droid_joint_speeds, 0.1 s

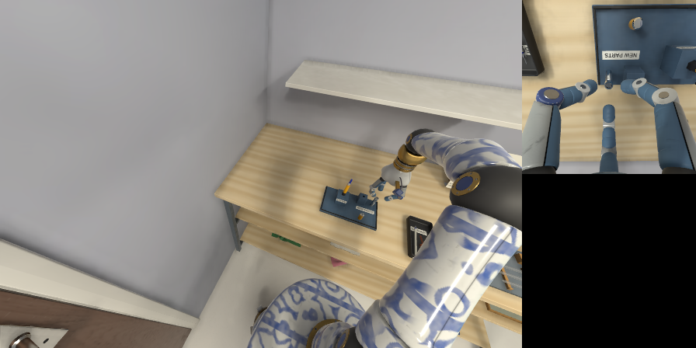R joints 18 40 18 79 -13 63 -58, 599 -62 98, 0 0 -100, 50 87 0, 36, tips 0 -26 147, 23 13 147, -23 13 147. Torso joints 452. Base. Camera 12 183 694, 61 28 -74, 41 -91 0

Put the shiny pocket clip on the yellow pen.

[0.00, 0.04, -0.01, 0.03, -0.01, -0.07, 0.01, 0.76, 0.000, 0.030, 0.000, -0.031, -0.012, -0.002, 0.025, -0.016, 0.000, -0.001, 0.000, 0.000, 0.00]
